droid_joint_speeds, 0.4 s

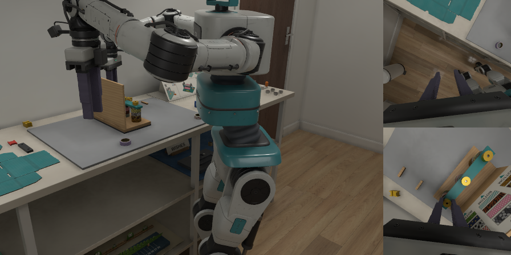R joints 100 64 -110 89 -85 79 -137, 478 -412 918, 0 1 -100, 33 94 1, 25. L joints 100 53 -81 104 100 -105 -143, 441 260 1067, 0 0 -100, -26 -97 0, 44. Torso joints 386. Base. Camera 273 1101 1359, -10 -92 -38, -100 10 2

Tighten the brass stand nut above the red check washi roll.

[-0.03, 0.01, 0.04, 0.01, -0.02, 0.01, 1.47, 1.00, 0.00, 0.00, 0.00, 0.00, 0.00, 0.00, 0.00, 0.66, 0.000, 0.000, 0.000, 0.000]
